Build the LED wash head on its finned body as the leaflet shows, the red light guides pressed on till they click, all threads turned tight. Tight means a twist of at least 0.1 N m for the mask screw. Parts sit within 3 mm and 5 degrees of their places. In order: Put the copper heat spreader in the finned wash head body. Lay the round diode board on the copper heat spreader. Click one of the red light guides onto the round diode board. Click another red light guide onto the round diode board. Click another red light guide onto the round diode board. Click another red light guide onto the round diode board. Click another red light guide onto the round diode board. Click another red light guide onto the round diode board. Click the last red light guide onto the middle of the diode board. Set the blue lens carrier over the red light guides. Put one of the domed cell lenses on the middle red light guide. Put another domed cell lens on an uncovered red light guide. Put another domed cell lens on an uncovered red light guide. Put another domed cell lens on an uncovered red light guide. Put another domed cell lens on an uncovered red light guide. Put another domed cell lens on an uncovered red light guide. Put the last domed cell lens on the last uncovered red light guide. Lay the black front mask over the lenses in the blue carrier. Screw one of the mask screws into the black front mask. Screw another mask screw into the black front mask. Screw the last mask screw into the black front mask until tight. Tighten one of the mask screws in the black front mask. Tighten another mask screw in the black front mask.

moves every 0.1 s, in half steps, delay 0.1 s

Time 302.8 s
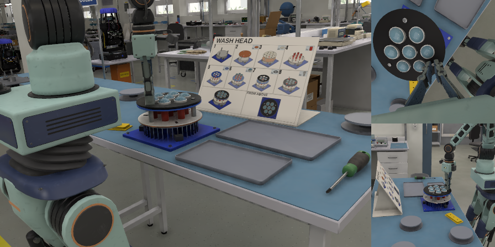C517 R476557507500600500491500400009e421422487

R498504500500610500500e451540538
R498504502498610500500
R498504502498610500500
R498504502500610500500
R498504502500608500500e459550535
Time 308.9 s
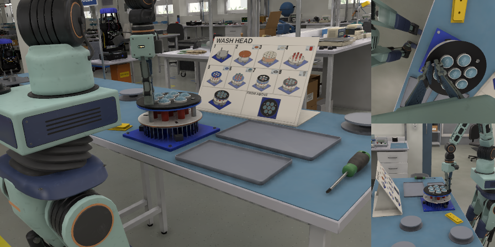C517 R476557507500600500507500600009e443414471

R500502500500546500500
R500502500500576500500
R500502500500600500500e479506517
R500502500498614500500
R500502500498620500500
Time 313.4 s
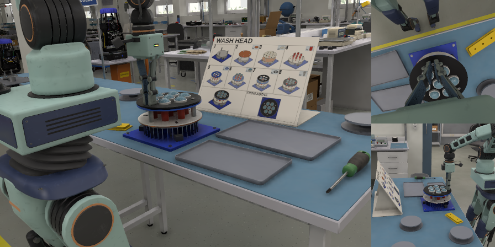C517 R476557507499600500428500570009e397448506

hold
hold
R500502500500500500510
R500502500500500500506
hold
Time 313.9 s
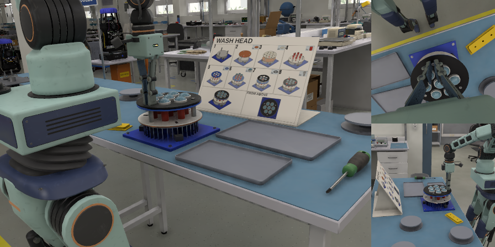C517 R476557507500600500431500572011e397449506

hold
R500488502500496500500
R501462506500486500500e489488482
R502450511500468500500
R503460519498446502500
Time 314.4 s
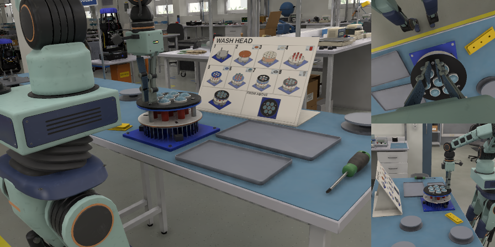C517 R476553508500600500427500569015e396447504

R506478523498432502500
R508492526500426500500
R506498525502424500500
R506500525500424500500
R508500524500426500500
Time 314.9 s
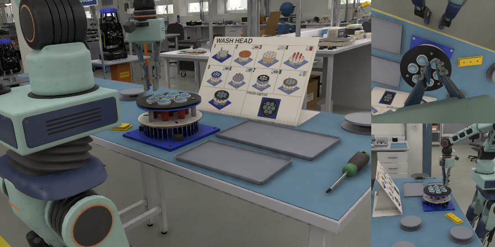C517 R477547514499600500401499513015e400438498

R508500526500424500500e528476491
R506500525500424500500e528478491
R506500525500424500500e530478489
R506500525502424500500e533478487
R506500523502424502500e534480490
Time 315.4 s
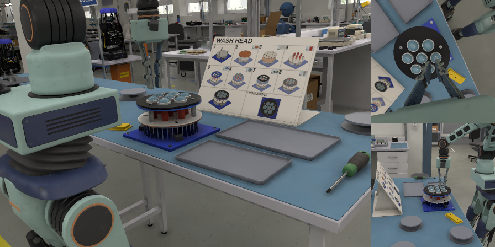C517 R479547521500600499417499444015e409432496

R506500525500424500500
R508500526500426500500
R506498525500424500500
R508498524500424500500
R506500525502424500500e529492497
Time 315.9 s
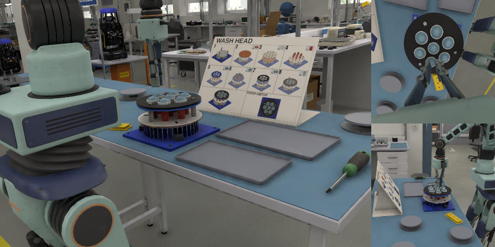C517 R481547528500600499476499403015e418427493

R506500525502424502500
R506500523500426500500
R508500524500426500500
R506500525500424500500
R506500525500428500500e522498504
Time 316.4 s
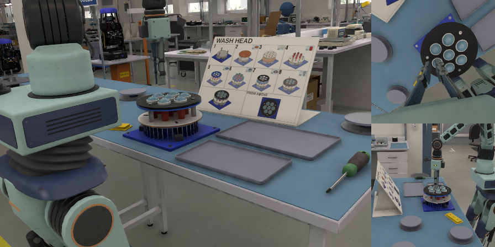C517 R483547534500600500547500412015e426425493

R504514521500438500500e518506511
R504540513500460500500e518516525
R503544507502480500500e514516525
R500522502502492500500
hold
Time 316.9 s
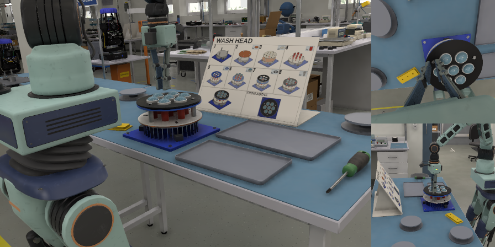C517 R484554539500600500582500443015e431427497

R500500498
hold
hold
hold
R500504500
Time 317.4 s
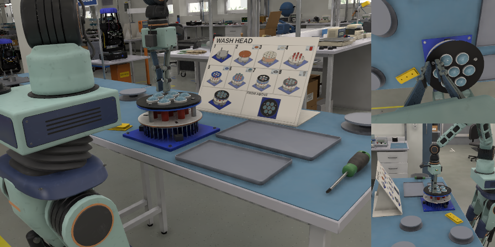C517 R484554539500600500583500444015e432427497

R500508500
R500510500
R500508500
R500508502
R500508502
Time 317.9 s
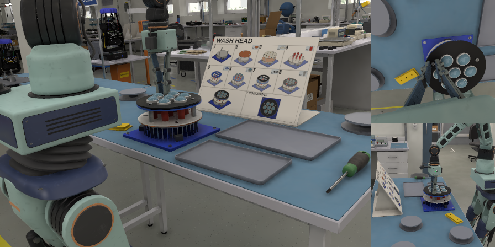C517 R484556539500600500582500443015e432428498

R500506500
hold
hold
R500504500498502500492
R500504500498502500492
R502504500500500500487
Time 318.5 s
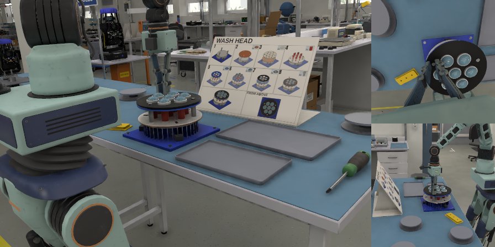C517 R484557539500600500582500443013e432428499

hold
hold
hold
R500504500500516500500
R500504500500544500500
